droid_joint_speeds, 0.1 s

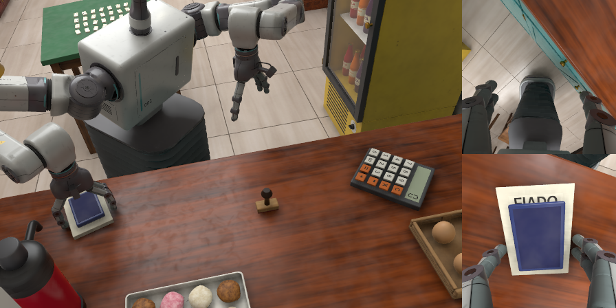R joints 68 132 -53 126 -66 82 117, 314 -489 17, 0 0 -100, 44 90 0, 105, tips 0 -61 146, 12 61 147, -12 61 147. L joints 116 20 -76 90 -79 108 -17, 490 -3 108, 0 0 -100, 0 -100 0, 126, tips 0 75 145, 12 -74 147, -12 -74 147. Torso joints 150. Camera 1016 -754 791, -46 56 -69, 82 57 -8

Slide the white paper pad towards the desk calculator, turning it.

[0.00, 0.00, 0.00, 0.00, 0.00, 0.00, 0.00, 0.19, 0.000, 0.025, 0.009, 0.000, -0.015, 0.008, 0.000, -0.020, 0.008, 0.00, 0.00, 0.00, 0.00, 0.00, 0.00, 0.00, 0.00, 0.000, 0.000, 0.000, 0.000, 0.000, 0.000, 0.000, 0.000, 0.000, 0.000]
